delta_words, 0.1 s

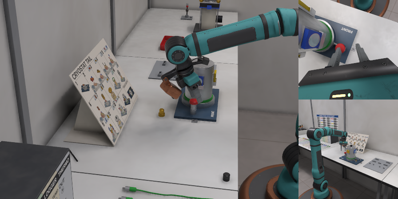R 188 730 1536, 38 91 16, 37 1 -93, 46. Camera 827, 0 44 90, 100 -1 0

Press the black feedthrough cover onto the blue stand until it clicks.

R right 12 down 1 near 69 tipnear 2 cw 1 tipleft 6 close 6
